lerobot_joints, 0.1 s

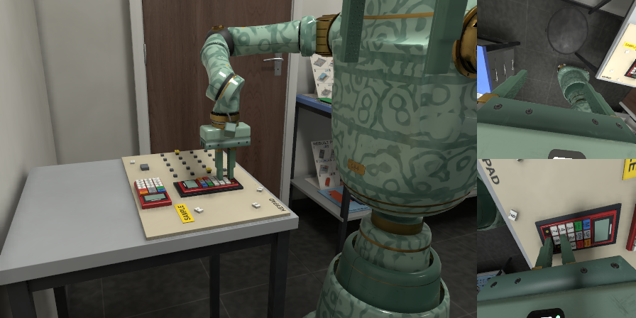R joints 95 38 -107 115 -127 88 -37, 423 -150 37, -1 0 -100, 100 0 -1, 16. L joints -4 136 22 104 164 -98 56, 431 345 349, 0 0 -100, 0 -100 0, 110. Torso joints 282. Base. Camera 720 652 372, -36 -87 -33, -93 38 2
{"right_j1.pos": 95.5, "right_j2.pos": 38.2, "right_j3.pos": -107.1, "right_j4.pos": 114.7, "right_j5.pos": -127.2, "right_j6.pos": 87.9, "right_j7.pos": -37.0, "right_grip.pos": 15, "left_j1.pos": -4.2, "left_j2.pos": 136.0, "left_j3.pos": 21.9, "left_j4.pos": 104.1, "left_j5.pos": 163.9, "left_j6.pos": -98.4, "left_j7.pos": 55.9, "left_grip.pos": 100, "t1.pos": 281.7, "forward.pos": 0.0, "left.pos": 0.0, "turn_left.pos": 0.0}

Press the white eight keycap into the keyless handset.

{"right_j1.pos": 95.9, "right_j2.pos": 38.3, "right_j3.pos": -106.9, "right_j4.pos": 115.1, "right_j5.pos": -126.9, "right_j6.pos": 88.3, "right_j7.pos": -37.1, "right_grip.pos": 24, "left_j1.pos": -4.2, "left_j2.pos": 136.0, "left_j3.pos": 21.9, "left_j4.pos": 104.1, "left_j5.pos": 163.9, "left_j6.pos": -98.4, "left_j7.pos": 55.9, "left_grip.pos": 100, "t1.pos": 281.7, "forward.pos": 0.0, "left.pos": 0.1, "turn_left.pos": 0.0}
